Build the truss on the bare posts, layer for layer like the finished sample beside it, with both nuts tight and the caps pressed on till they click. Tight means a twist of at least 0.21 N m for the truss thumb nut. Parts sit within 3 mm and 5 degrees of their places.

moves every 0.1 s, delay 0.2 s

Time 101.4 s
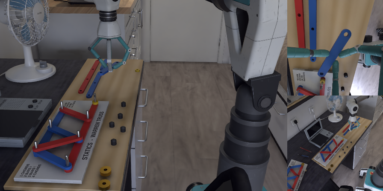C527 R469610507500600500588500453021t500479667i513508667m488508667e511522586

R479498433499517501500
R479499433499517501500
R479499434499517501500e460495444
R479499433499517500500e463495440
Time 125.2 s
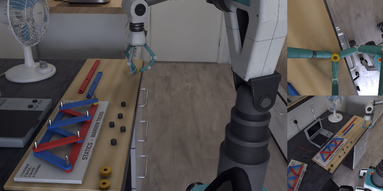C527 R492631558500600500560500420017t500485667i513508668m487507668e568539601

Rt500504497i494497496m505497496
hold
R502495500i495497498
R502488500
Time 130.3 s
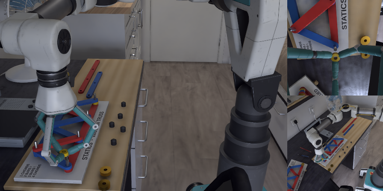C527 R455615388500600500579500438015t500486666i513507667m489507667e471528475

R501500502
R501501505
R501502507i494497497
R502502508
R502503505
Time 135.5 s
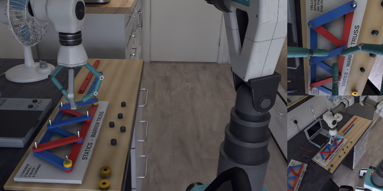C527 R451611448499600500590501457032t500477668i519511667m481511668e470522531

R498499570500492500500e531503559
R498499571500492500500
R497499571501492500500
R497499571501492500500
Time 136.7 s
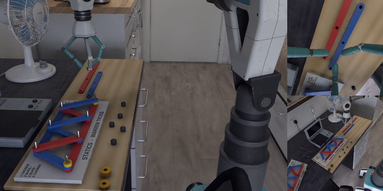C527 R447612520500600500599500484032t500477668i519511667m481511668e506525583

R499515550501494500500
R499520537501495500500
R499523527501496501500
R500523515
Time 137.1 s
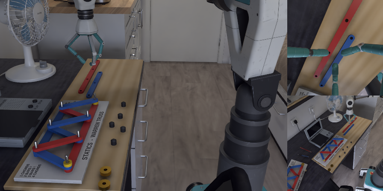C527 R445616540500600500600500492032t500477668i519511667m481511668e517528590

R501520507
R501512501500500500500
hold
R501500499
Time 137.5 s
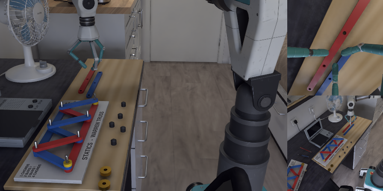C527 R445624546500600500600500495032t500477668i519511667m481511668e519530591

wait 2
R501504499
R501509499
R501513499
R501513499
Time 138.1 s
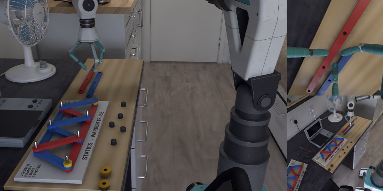C527 R445625545500600500600500494032t500477668i519511667m481511668e519531591

R501510499
R501507499
R501506499
R501505499
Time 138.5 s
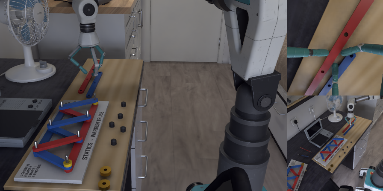C527 R445629545500600500600500494032t500477668i519511667m481511668e518532591

hold
R502501499
hold
hold
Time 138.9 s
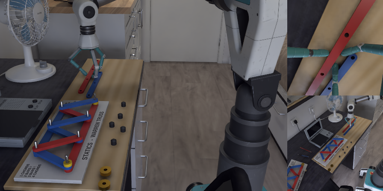C527 R445631545500600500600500494031t500478667i519511667m481511667e517532591

Rt500505500i496498500m504498500
hold
Ri496498500m504497500
Rt500499500i501500500m504497500
Rm504497500
Rm505497499
Rm505497499
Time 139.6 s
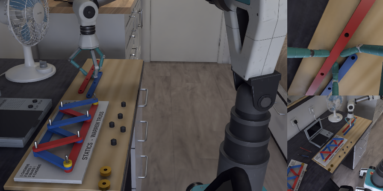C527 R445631545500600500600500494026t500479667i517510667m485509668e518532591

hold
Rm504496499
Rt500501500i498499499m501498499
Rt500504498i495497498m504496497
Rt500505497i494497497m505495496
R501496500t500505498
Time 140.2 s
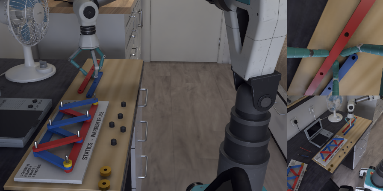C527 R445631545500600500600500494024t500479667i517510667m488508668e518532591

R501488499i498498499
R501477498m504495498
R502466494
R503459487e501490501
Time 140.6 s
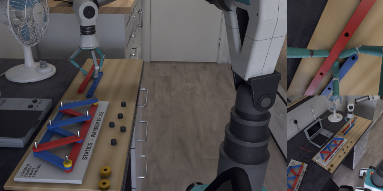C527 R445631545500600500600500494020t500479666i513509665m490508667e518532591

R504455476
R505456462
R507461449
R508470440
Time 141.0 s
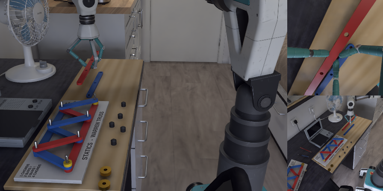C527 R445619542500600500600500494020t500479666i513508666m490508667e518529591

R509479435
R508486432e463489474
R509492430e462490472
R509495430e460490467
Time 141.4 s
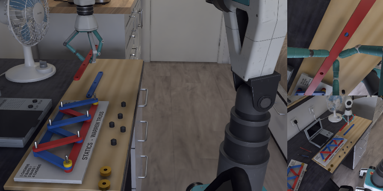C527 R448608524500600500600500494020t500479666i513508666m490508667e510526586

R510498430e460492464
R509499430
R510499430
R510499430
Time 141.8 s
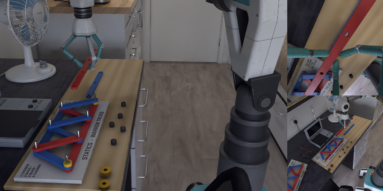C527 R450606500500600501600500494020t500479666i513508666m490508667e496522575

R509499431
R509498430e467496449
R509498430e469496445
R509498432e473497446
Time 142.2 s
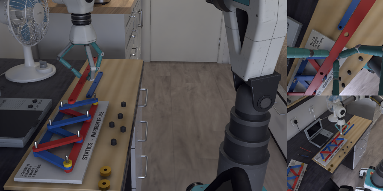C527 R453606477500600501600500494020t500479666i513508666m490508667e483520559

R509499435e476501445
R508499440e481501449
R508499445e485501453
R507501452e489501460
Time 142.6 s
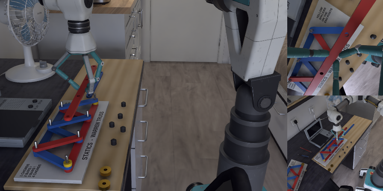C527 R456606454500600501600500494020t500479666i513508666m490508667e473519539

R506504460
R504508470
R503511480
R502510489
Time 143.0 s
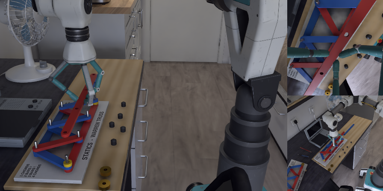C527 R458607437500600500600500494020t500479666i513508666m490508667e468519523

R502507496
hold
hold
hold
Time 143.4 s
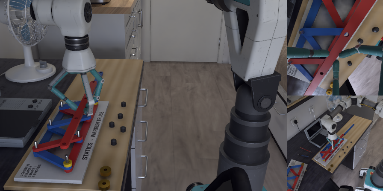C527 R459610432500600500600500494020t500479666i513508666m490508667e467521519

R501502499499500500500
R502505499498500500500
R502508499
R502509499498500500500
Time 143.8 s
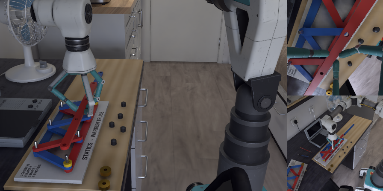C527 R459611432500600499600500494020t500479666i513508666m490508667e467521519

R501510499
R501511499
R501509499
R501506499
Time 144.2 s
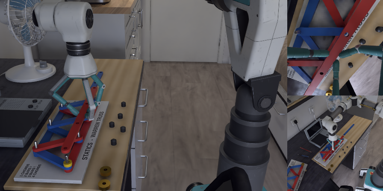C527 R459615432500600497600500494020t500479666i513508666m490508667e467523520

R501503499
R501503500
R501503500
R501503499
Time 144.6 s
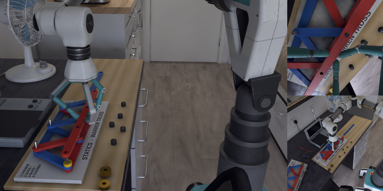C527 R459617431500600497600500494020t500479666i513508666m490508667e467525520

hold
hold
hold
R502502500
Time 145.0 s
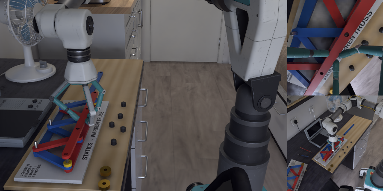C527 R459618431500600497600500494020t500479666i513508666m490508667e467526520

R502505500
R501508500
R501508500
R501506499
R501504499
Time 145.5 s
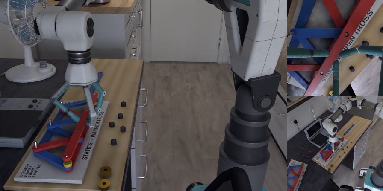C527 R459620432500600497600500494020t500479666i513508666m490508667e467527520

R501502499
hold
hold
hold
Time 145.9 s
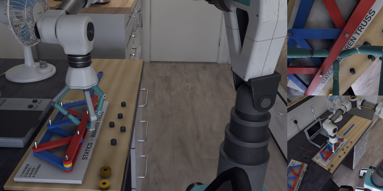C527 R459622432500600497600500494020t500479667i513508666m490508667e467528519

hold
Rt500502499i499499499m502498498
Rt500501500i499500500m501500500
Rt500499500i501500500m499500500
Rt500498500i502501500m498501500
Rt500497500i503501500m497501500
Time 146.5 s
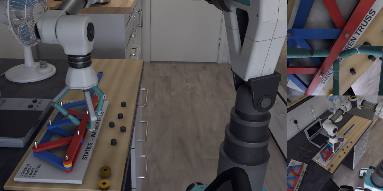C527 R459622432500600497600500494020t500479667i513509666m491509667e467528519

hold
Rt500499500i503501500m497501500
Rt500501500i503501501m493502500
R501495499t500502500
R501488499
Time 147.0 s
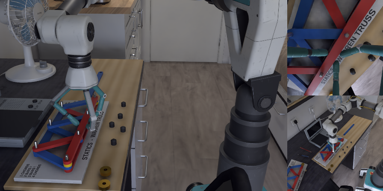C527 R459622432500600497600500494027t500475667i516510666m487510667e467528519

R501481504
R500477513t500501501i501500501
R500480526
R499487540m500499500
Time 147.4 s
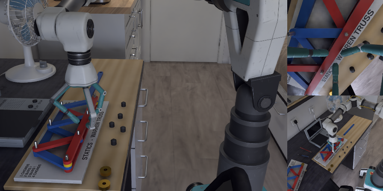C527 R459619432500600497600500494031t500477667i518511667m481512667e467526520

R498493552
R497497560e519497557
R497498564501500500500e522497556
R498499565e526498557
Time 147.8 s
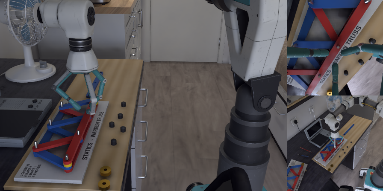C527 R458614443500600497600500494031t500478668i519511668m481511667e470524532

R498499565e529502556
R497499566501500500500e533502556
R497499566
R497499566502500500500
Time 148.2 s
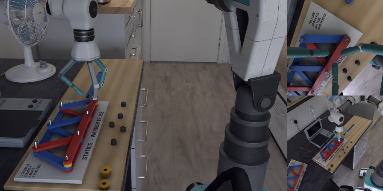C527 R457614465500600497600500494031t500478668i519511668m481511667e478523552

R498499565
R498499565
R498500563
R497501561e541504536
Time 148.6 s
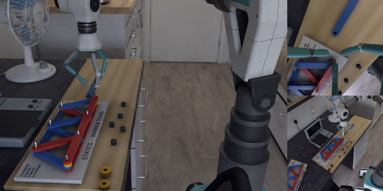C527 R455614488500600498600500494031t500478668i519511668m481511667e490524569

R498504555
R498507549502500500500
R499512539
R500517530
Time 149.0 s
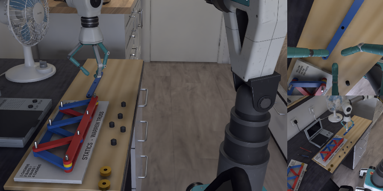C527 R454615509500600498600500494031t500478668i519511668m481511667e504526582

R500519520
R500518511
R500514504
R501508500
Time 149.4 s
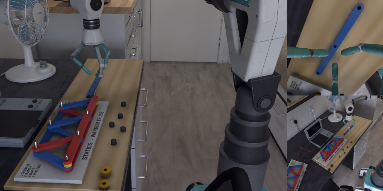C527 R453620521500600500600500494031t500478668i519511668m481511667e510528587

hold
hold
hold
hold
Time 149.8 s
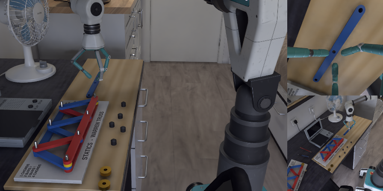C527 R453624522500600500600500494031t500478668i519511668m481511667e511530587

hold
hold
R501498499
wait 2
R501504499
R502509500500501500500
R502513500
R501512500
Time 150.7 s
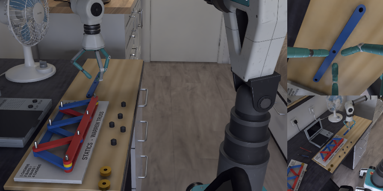C527 R453625522500600500600500494031t500478668i519511668m481511667e510530587

R501510499
R501508499
R501506499
R501505500
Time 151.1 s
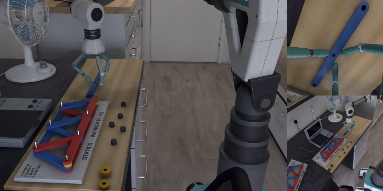C527 R453629522500600500600500494031t500478668i519511667m481511667e510531586

hold
R501501499
Rt500499500
hold
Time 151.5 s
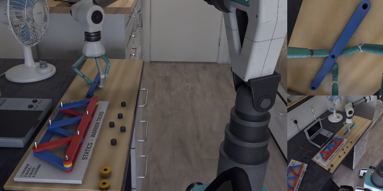C527 R453631522500600500600500493031t500479667i519511668m481511667e509531586

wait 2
Rt500504501i495498500m504498500
hold
Rt500500501i495498500m504498500
Ri501500500m504497500
Rm504497500
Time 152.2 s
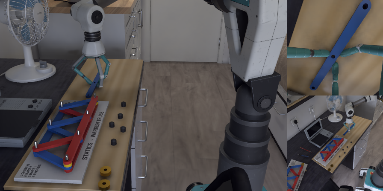C527 R453631522500600500600500493026t500480668i516510668m484510668e509531586

Rt500501500i499498499m500499499
Rt500504499i495497498m502498498
Rt500506497i492495496m504497496
R502496499i494496497m505496497
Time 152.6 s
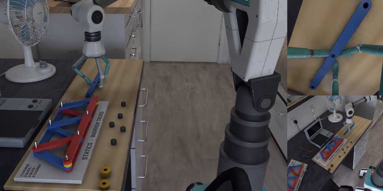C527 R453631522500600500600500493025t500479667i516509668m486509668e509531586

R502488499t500505498i497496498
R501477497e503491502
R500467494i499496499m502496499e502490501
R498461486e496489497
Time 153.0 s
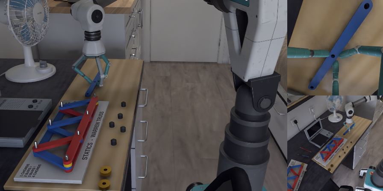C527 R453630522500600500600500493020t500480667i512509666m488508666e510531586

R496457474e487490491
R493460460e476488483
R490466448e465486473
R488475439e459487466
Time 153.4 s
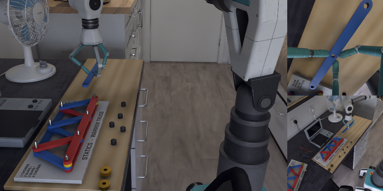C527 R452617517500600500600500493020t500480667i512508667m488508667e508527585

R487483435e455489458
R487490433i499495499m501496499e456492455
R487494432e458495452
R487497432e461498450
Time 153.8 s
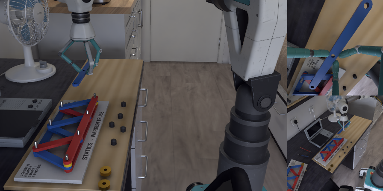C527 R448609497500600500600500493020t500480667i512508667m488508667e495523574

R487498432e464497447
R487499432499499501500
R487499431t500506497i500495498m500495498
R487499433
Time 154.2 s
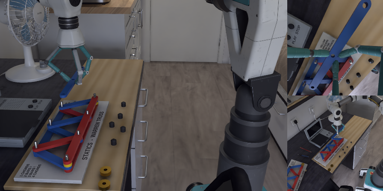C527 R443608474500600501600500494020t500479667i512508667m488508667e481521556

R487499435
R489498441
R490499447
R492501454500500500500
